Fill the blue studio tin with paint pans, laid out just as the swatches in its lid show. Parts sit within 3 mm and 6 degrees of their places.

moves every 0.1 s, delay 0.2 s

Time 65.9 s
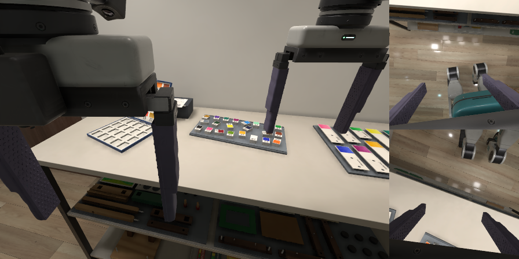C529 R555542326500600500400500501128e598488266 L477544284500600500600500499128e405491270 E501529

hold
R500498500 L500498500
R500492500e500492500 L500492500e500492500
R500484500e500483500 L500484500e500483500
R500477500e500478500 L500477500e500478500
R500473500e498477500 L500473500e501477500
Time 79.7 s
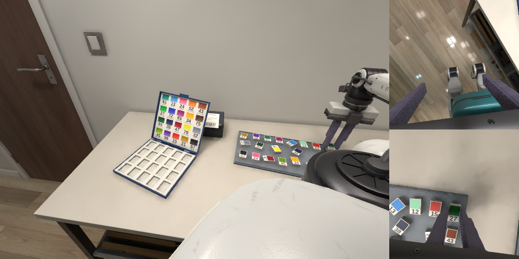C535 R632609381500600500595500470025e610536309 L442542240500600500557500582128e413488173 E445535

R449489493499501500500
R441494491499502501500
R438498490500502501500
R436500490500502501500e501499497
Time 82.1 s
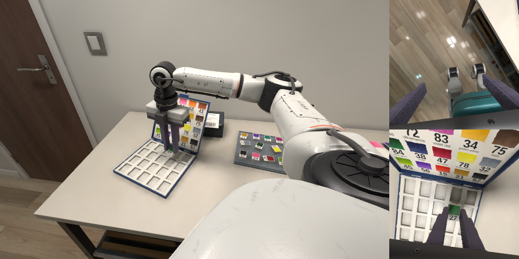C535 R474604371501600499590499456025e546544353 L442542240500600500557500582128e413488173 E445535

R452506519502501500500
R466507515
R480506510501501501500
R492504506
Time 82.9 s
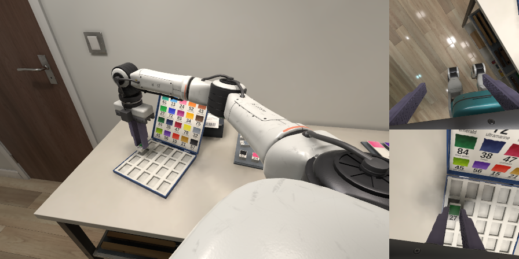C535 R452607379500600500589500454025e521545351 L442542240500600500557500582128e413488173 E445535

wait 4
R500503502
R499507503
R499509502500501500500
R499510501
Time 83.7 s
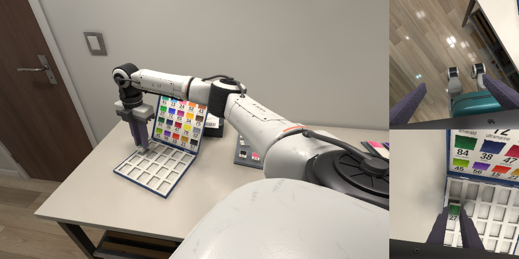C535 R452609380500600500589500454025e521546351 L442542240500600500557500582128e412489173 E445535

R499510501
R500509500
R500508500
R500507500500500500510
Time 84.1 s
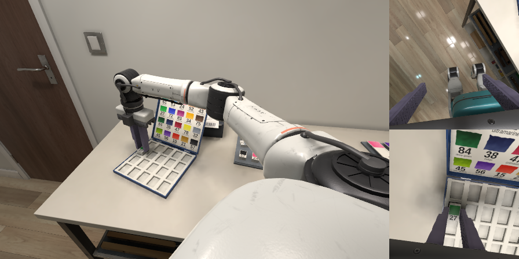C535 R451613380500600500588500453025e520548351 L442542240500600500557500582128e413488173 E445535

R500504500500500500505
hold
hold
hold
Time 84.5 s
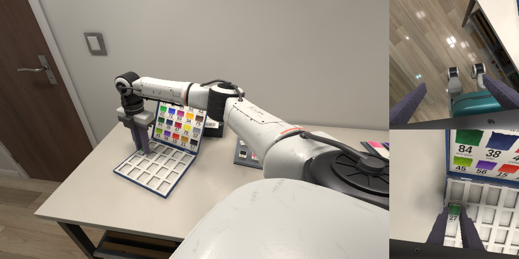C535 R451614381500600500588500453025e520548351 L442542240500600500557500582128e412489173 E445535

hold
hold
hold
hold
R501492500
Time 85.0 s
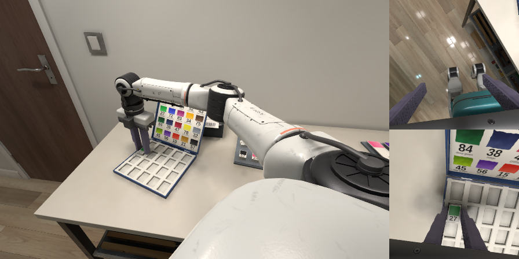C535 R451615380500600500588500453030e520548351 L442542240500600500557500582128e413489173 E445535

R503484499
R513478495
R527476491500499500506
R543480488500497500500
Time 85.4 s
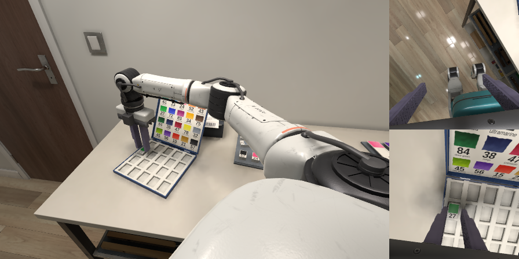C535 R454609379500600500588500453030e524546352 L442542240500600500557500582128e413488173 E445535

R555488486500497500500
R562495486499497499500
R564498488499497499500
R565501491499496499500
